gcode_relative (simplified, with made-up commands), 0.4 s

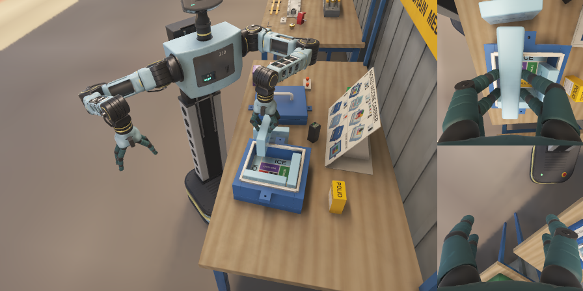R 307 -468 262, 0 0 -100, 0 100 0, 112, tips 19 -66 131, 19 66 131, -19 66 131, -19 -66 131. L 435 20 235, -1 1 -100, 77 64 0, 28, tips 19 22 131, 19 -22 131, -19 -22 131, -19 23 131. Base. Camera 1110 -527 991, -64 32 -70, 52 85 -10

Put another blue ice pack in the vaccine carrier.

T2 G91 G1 X12.9 Y-47.5 Z-0.3 A0.0 B0.0 C0.0 S13.3
